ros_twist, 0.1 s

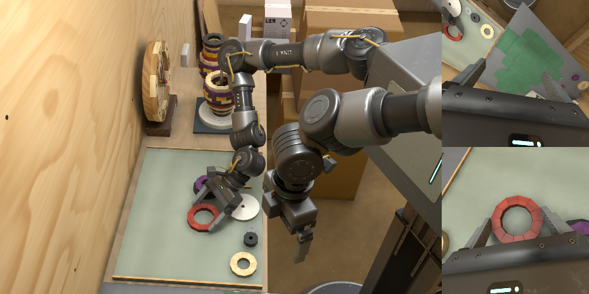R 494 -288 32, 70 9 -71, 13 -99 0, 95. L 454 60 396, 0 0 -100, 0 100 0, 110. Base. Camera 741 461 1091, -26 -66 -70, -93 37 0

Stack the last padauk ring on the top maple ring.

right_twist: {linear: {x: -0.008, y: -0.019, z: 0.090}, angular: {x: 0.00, y: 0.00, z: 0.00}}
right_gripper: {position: 0.077}
left_twist: {linear: {x: 0.000, y: 0.000, z: 0.000}, angular: {x: 0.00, y: 0.00, z: 0.00}}
left_gripper: {position: 0.110}
cmd_vel: {linear: {x: 0.000, y: 0.000}, angular: {z: 0.00}}
